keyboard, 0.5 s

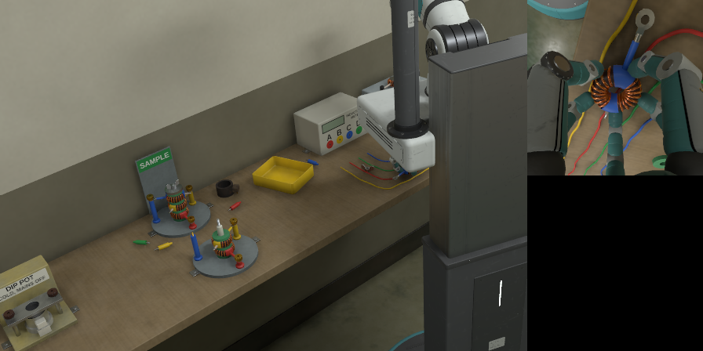R 317 1047 1707, 0 100 0, -10 0 99, 52, tips 0 -33 147, 33 -10 146, 20 29 146, -19 27 146, -31 -10 146. Base. Camera 1078, -7 51 86, 99 14 0

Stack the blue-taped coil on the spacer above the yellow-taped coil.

> a78 r67 s35 e4 x15
